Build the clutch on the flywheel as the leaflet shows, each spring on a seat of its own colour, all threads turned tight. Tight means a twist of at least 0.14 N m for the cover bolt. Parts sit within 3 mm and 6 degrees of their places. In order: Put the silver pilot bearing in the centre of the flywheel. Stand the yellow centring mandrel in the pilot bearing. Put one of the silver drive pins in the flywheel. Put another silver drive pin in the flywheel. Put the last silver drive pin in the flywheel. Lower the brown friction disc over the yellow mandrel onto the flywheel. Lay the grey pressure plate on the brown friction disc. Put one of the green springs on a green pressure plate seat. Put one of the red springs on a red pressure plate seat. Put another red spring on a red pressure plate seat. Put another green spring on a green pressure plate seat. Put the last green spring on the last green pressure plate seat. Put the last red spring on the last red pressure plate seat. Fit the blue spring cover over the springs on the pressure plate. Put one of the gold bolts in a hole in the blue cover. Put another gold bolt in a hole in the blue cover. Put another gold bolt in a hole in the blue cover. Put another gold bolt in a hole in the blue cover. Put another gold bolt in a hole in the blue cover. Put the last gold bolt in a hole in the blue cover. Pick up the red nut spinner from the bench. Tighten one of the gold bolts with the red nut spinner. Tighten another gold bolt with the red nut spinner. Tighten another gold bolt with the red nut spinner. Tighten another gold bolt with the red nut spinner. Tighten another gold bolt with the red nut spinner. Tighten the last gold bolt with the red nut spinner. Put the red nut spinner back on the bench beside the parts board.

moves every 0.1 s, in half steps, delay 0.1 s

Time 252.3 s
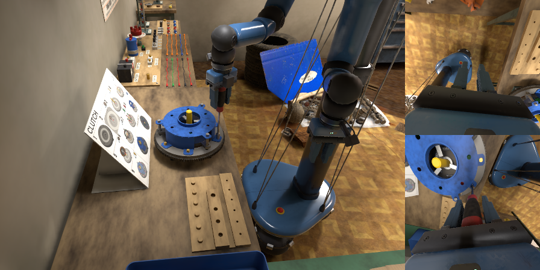C538 R516626456500600501575500566043e564571520 L586635398499600498400499504024e616599469

R500500500500382500500
R500500500500382500500
R500498500500384500500
R500498500500384500500
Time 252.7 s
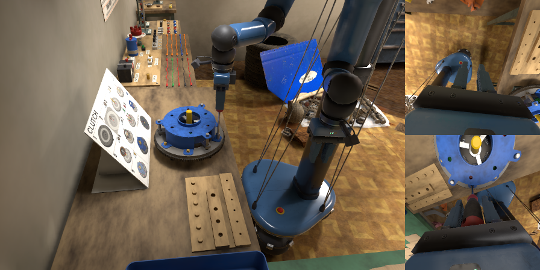C538 R516626456500600500495500600043e564571520 L586635398499600498400499504024e616599469

R500500500500392500460
R501500502500432500460
R503500501500476500460
hold
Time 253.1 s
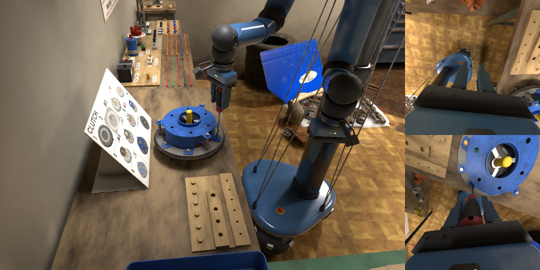C538 R516626456500600500437499578038e564571520 L586635398499600498400499504024e616599469

R500500500500500500468
hold
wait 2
R500500500500550500500
R500500500500600500500
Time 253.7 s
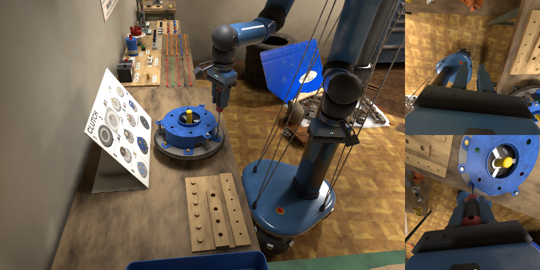C538 R516626456500600500437499577032e564571520 L586635398499600498400499504024e616599469

R500500500498616501500
R500500500498616501500
R500500500500616500500
R500500500500618500500
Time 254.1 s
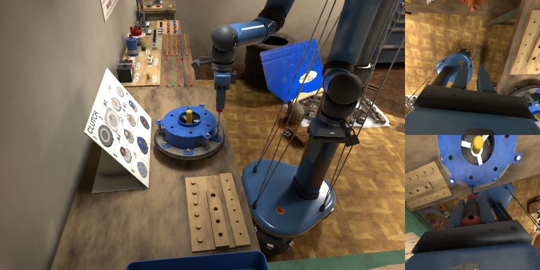C538 R516626456500600500513500599032e564571520 L586635398499600498400499504024e616599469

R500500500498618501500
R500500500498616501500
R500500500500616500500
R500500500501618502500
